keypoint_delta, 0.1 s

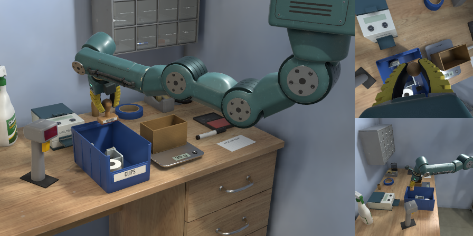R -201 525 1309, 0 90 43, 83 -24 50, 24. Base. Camera 714, 1 39 92, 100 -3 0

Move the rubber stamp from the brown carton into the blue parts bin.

R501527501504499502497501497 B500500500
